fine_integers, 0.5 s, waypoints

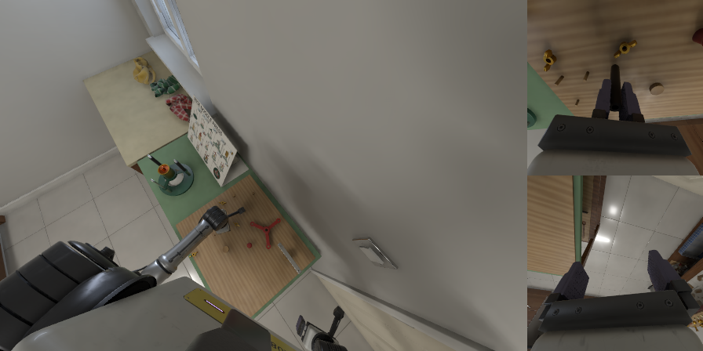R 50 -250 203, 0 0 -100, 0 -100 0, 94. L 216 238 90, -1 0 -100, -72 -69 0, 16. Base. Head 27 68. Camera 211 26 960, 33 17 -93, 46 -89 0
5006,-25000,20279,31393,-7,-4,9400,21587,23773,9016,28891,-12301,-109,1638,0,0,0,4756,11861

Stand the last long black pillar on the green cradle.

5007,-24999,20281,31393,-7,-3,9400,21668,24977,15185,28890,-12300,-116,936,-1,4,1,4747,11861
